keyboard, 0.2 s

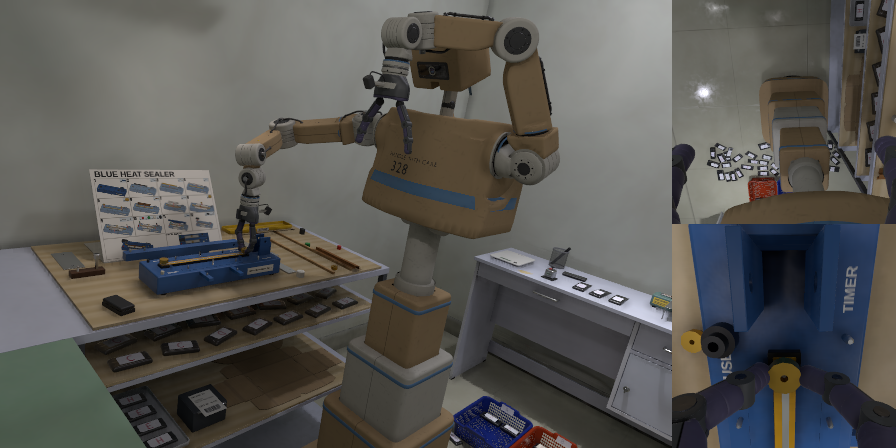R -226 506 1449, -1 100 0, 66 1 -75, 17, tips 0 -17 146, 0 17 146. L 120 76 1079, 0 100 0, -69 0 73, 126, tips 0 75 146, 0 -74 147. Base. Camera 600, 4 25 97, 99 -15 0

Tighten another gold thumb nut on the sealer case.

R> e2 x15
